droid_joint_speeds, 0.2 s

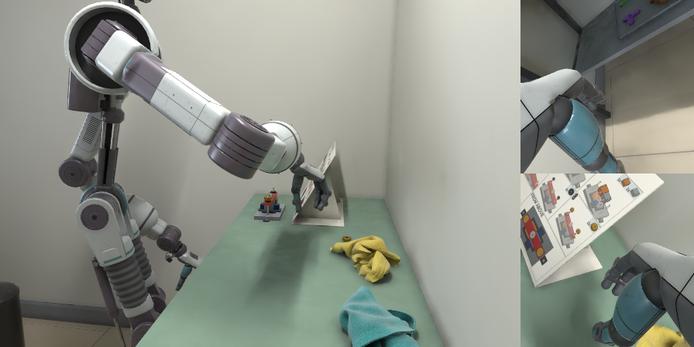R joints 61 43 -80 114 27 -65 60, 598 -62 884, 0 0 -100, 96 30 0, 58, tips 21 19 153, 34 97 154, 9 97 154. L joints -25 13 -5 88 -19 -23 26, 217 303 445, -6 16 -99, -100 -1 6, 119, tips 22 14 152, 30 -130 154, 6 -130 154. Torso joints 564. Camera 181 -1447 1281, 17 97 -20, 98 -18 0

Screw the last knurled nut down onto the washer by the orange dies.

[0.14, 0.16, -0.03, -0.51, 0.46, 0.72, -0.69, 0.51, 0.000, 0.000, 0.000, 0.000, 0.000, 0.000, 0.000, 0.000, 0.000, 0.00, 0.00, 0.00, -0.01, 0.00, 0.00, 0.00, 0.00, 0.000, 0.000, 0.000, 0.000, 0.000, 0.000, 0.000, 0.000, 0.000, 0.002]
